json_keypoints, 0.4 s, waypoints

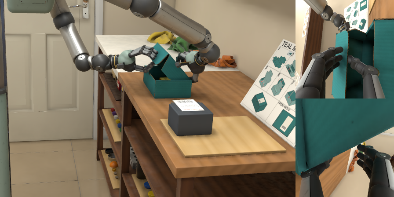R 664 -38 978, -6 86 -51, -22 48 85, 64, tips 0 -41 145, 23 40 147, 0 40 147, -23 40 147. L 526 -15 1018, 84 -51 18, 21 0 -98, 9, tips 0 13 144, 23 -13 146, 0 -13 146, -23 -20 148. Base. Camera -8 -1859 1489, 26 91 -32, 97 -25 5
{"right": {"points": [671.4, -141.7, 1039.2, 673.4, -58.8, 942.9, 655.2, -18.2, 1013.8], "thumb": [0.0, -41.3, 144.8], "index": [23.0, 40.1, 146.6], "middle": [0.0, 40.0, 146.7], "ring": [-23.0, 40.1, 146.6]}, "left": {"points": [424.8, 46.3, 996.5, 528.8, -14.8, 1004.1, 522.8, -14.7, 1032.5], "thumb": [0.0, 13.5, 143.8], "index": [23.0, -13.0, 146.2], "middle": [0.0, -13.3, 145.6], "ring": [-23.0, -20.3, 147.7]}, "base": [0.0, 0.0, 0.000]}

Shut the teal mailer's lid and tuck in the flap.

{"right": {"points": [669.6, -138.3, 1040.8, 672.1, -58.2, 942.3, 648.7, -16.8, 1010.4], "thumb": [0.0, -39.6, 144.5], "middle": [0.0, 40.9, 146.7]}, "left": {"points": [418.3, 46.3, 1021.8, 514.9, -15.2, 978.6, 524.1, -15.1, 1026.0], "thumb": [0.0, 24.6, 145.2], "index": [23.0, -21.6, 146.8], "middle": [0.0, -21.0, 146.7], "ring": [-23.0, -20.1, 145.2]}, "base": [-0.7, 0.4, -0.001]}
